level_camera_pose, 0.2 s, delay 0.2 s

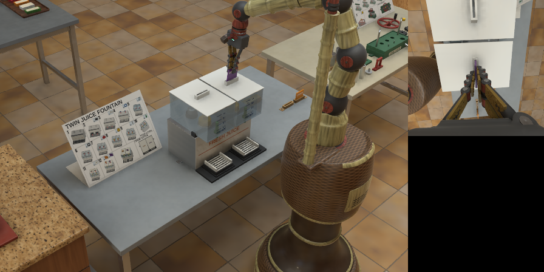R 140 1203 2072, -9 100 0, -66 -6 75, 4. Base. Camera 1616, 1 61 79, 100 -1 0
R535801768491600500434494575004 B500500500

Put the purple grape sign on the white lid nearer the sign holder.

R534801768498600499433499574000
